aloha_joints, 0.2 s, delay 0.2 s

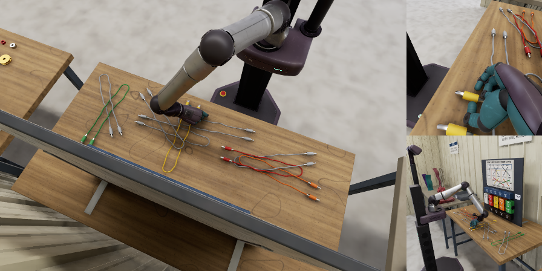R joints 20 71 -23 79 37 82 -138, 374 -179 -3, -47 0 -88, 2 100 0, 13, tips 17 27 106, 17 66 108, 6 43 74, -10 40 66, -22 39 60. Torso joints 701. Base. Camera 837 43 998, -34 -14 -93, -39 92 0
[0.343, 1.235, -0.401, 1.387, 0.652, 1.439, -2.412, 0.13, 0.017, 0.027, 0.106, 0.017, 0.066, 0.108, 0.006, 0.043, 0.074, -0.010, 0.040, 0.066, -0.022, 0.039, 0.060, 0.701, 0.000, 0.000, 0.000]

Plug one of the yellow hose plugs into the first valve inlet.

[0.342, 1.236, -0.401, 1.387, 0.652, 1.438, -2.412, 0.07, 0.017, 0.028, 0.107, 0.019, 0.058, 0.108, 0.006, 0.043, 0.074, -0.010, 0.040, 0.066, -0.021, 0.039, 0.060, 0.701, 0.000, 0.000, 0.000]
